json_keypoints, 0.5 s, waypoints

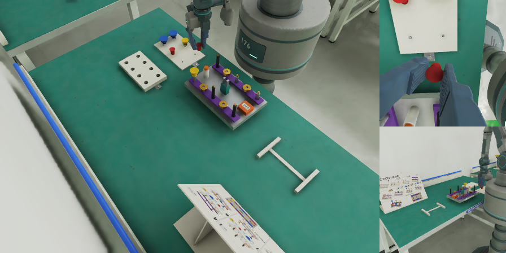R 315 -129 915, 0 -1 -100, -95 32 -1, 23. Base. Camera 872 547 1652, -31 -45 -84, -79 61 -3
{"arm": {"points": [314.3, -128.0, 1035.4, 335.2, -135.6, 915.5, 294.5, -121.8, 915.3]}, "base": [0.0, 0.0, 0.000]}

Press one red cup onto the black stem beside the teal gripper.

{"arm": {"points": [399.4, 38.3, 1109.3, 409.6, 34.8, 989.4, 390.2, 41.3, 989.3]}, "base": [0.0, -0.2, 0.000]}
